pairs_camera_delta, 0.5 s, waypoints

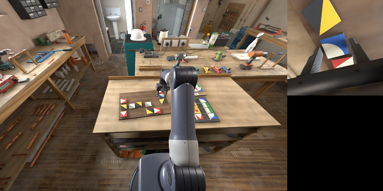R 160 -6 891, 0 68 73, -100 5 -5, 58. Base. Camera 674, 0 -69 -72

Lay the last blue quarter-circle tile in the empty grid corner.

position x=+0 y=+1 z=+2 rotation rx=-0.1 ry=+0.1 rz=+0.0 grip=-17 | base forward=+0 left=+0 turn_left=+0.0
